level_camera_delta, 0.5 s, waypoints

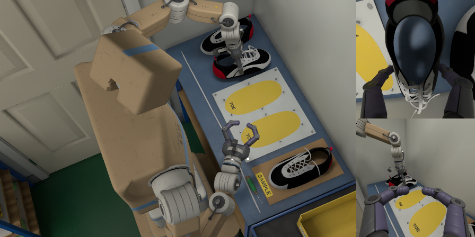R 57 1408 618, 29 8 95, 96 -1 -29, 23, tips 0 -20 130, 0 20 131. L 54 1593 977, 10 99 2, -24 0 97, 94, tips 0 57 146, 0 -54 147. Base. Camera 1660, -11 90 41, 99 12 0

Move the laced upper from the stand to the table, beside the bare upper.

R500500500500500500501t500500500i500500500 L500523525500487499485t500485500i500521499 B500500500
